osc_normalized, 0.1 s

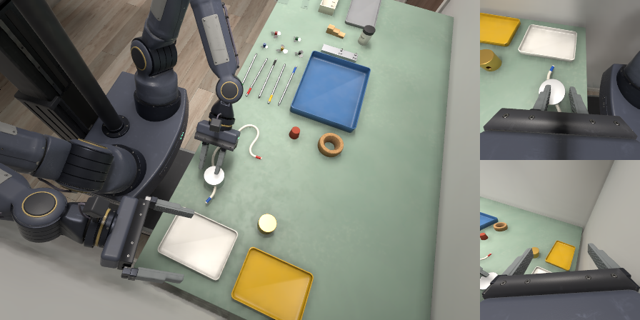R 383 -311 256, 93 15 -34, 24 -94 24, 110. L 340 -78 65, -3 -70 -71, -100 3 1, 36. Camera 486 -356 764, -9 42 -90, 95 30 4

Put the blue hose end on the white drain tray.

[0.000, 0.000, 0.000, 0.000, 0.000, 0.000, -1.00, 0.027, -0.126, -0.003, -0.013, 0.002, -0.144, 0.34]
